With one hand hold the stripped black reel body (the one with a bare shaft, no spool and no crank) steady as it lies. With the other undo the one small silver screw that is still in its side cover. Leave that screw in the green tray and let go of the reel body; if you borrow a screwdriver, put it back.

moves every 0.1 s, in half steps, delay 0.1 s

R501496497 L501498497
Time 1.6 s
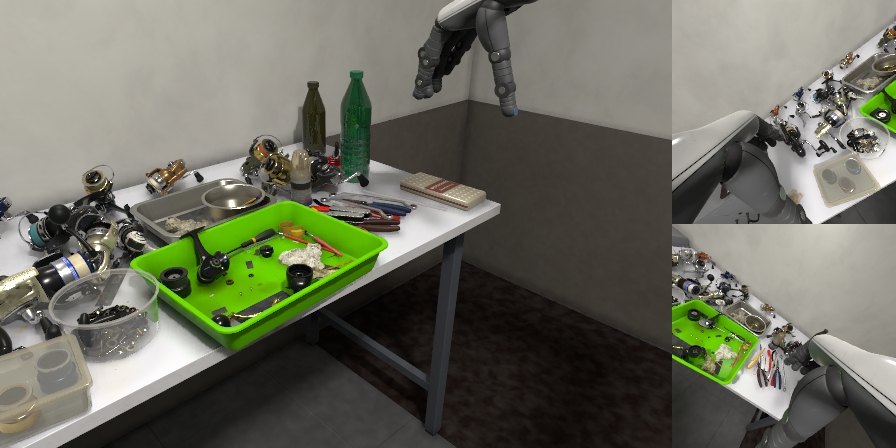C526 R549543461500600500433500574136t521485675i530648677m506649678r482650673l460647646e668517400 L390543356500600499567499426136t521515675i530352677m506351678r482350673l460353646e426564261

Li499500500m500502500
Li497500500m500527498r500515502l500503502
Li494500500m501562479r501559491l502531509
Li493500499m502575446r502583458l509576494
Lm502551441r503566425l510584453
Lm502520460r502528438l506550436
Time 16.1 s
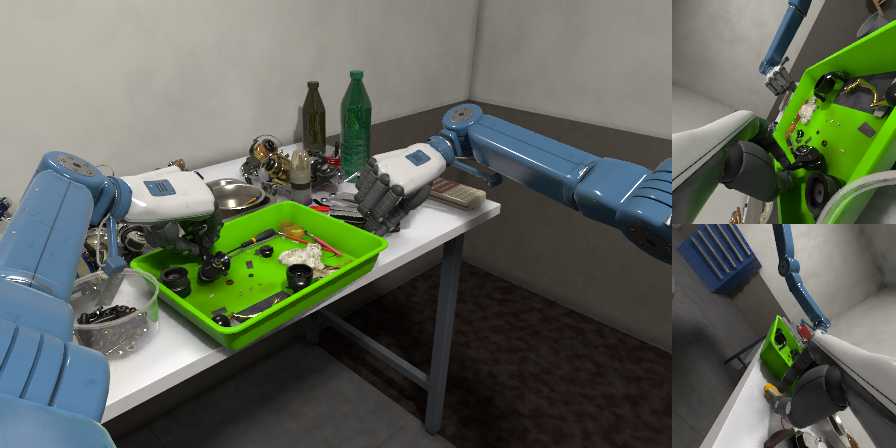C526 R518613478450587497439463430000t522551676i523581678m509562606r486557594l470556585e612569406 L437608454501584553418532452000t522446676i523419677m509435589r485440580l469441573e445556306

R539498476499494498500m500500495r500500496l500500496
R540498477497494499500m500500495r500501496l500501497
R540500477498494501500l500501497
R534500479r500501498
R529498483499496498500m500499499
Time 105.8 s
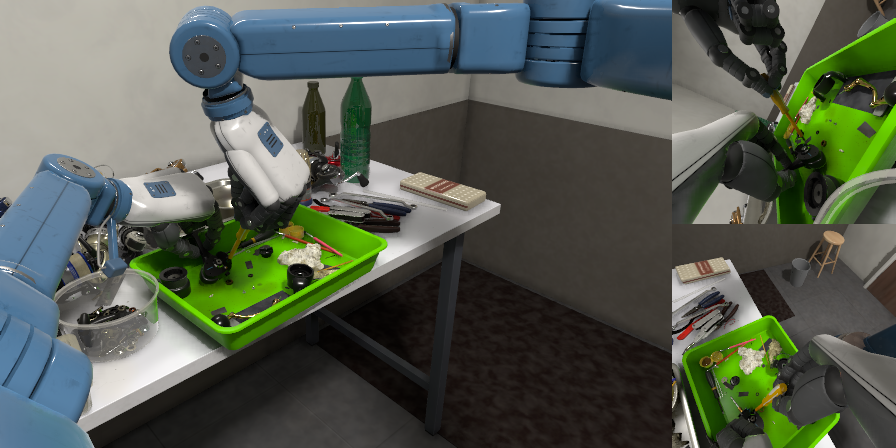C526 R465584436463586534588545483000t521552677i533580678m508565673r486561580l469559572e568516416 L437608454501584554419532452000t524447676i525420677m509436589r486439579l469441573e443552306

hold
R502498499486520507500
R502496503468542517500
R502496506458564524500
R500496507453582527500e522538504
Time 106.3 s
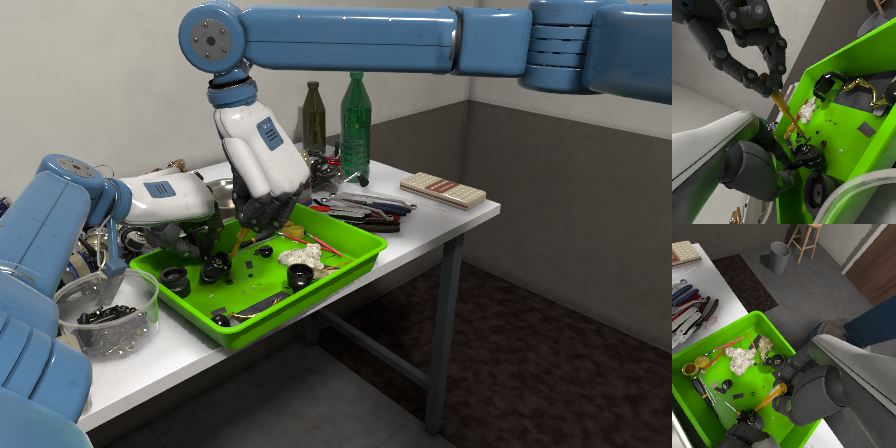C526 R466583436462588529573547451000t521552677i533580678m508565673r486561580l469559572e571520417 L437608454501584554419532452000t524447676i525420677m509436589r486439579l469441573e443552306

R499496506450590527500
R498494508450590527500
R497492509449592525500e552548506
R500494510449592525500e571550505
R500494507452592525500e584556503
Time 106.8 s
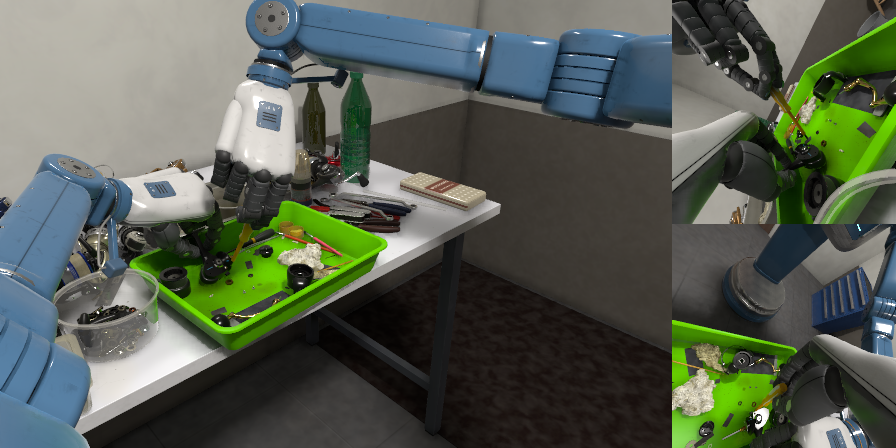C526 R465583438464591521505524403000t521552677i533580678m508565673r486561580l469559572e581529418 L437608454501584554419532452000t524447676i525420677m509436589r486439579l469441573e443553306

R500496507454592524500
R500494507455588523500e596548495
R503494508458582524500
R505496504464574522500
R504498499470566520500
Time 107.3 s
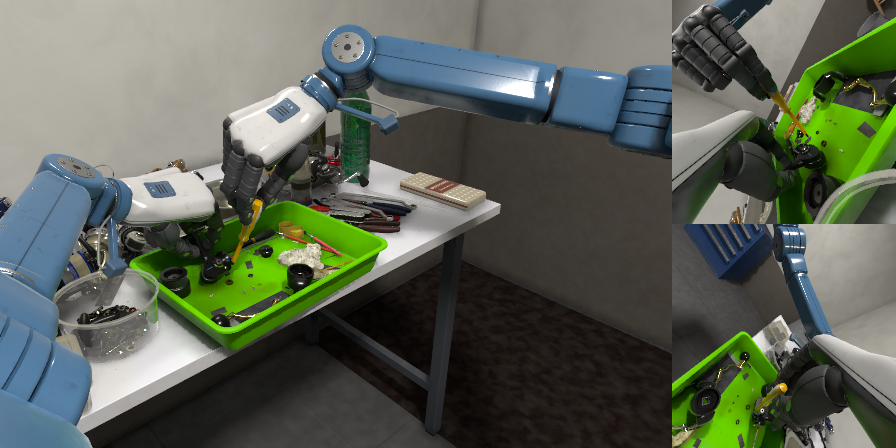C526 R464582440462591514427479435000t521552677i533580678m508565673r486561580l469559572e610541418 L437608454501584554419532452000t524447676i525420677m509436589r486439579l469441573e443553306

R504498499474558518500e571510490
R506500498476554519500e560492496
R505498497480548516500
R504498495483540514500
R501498494485536510500
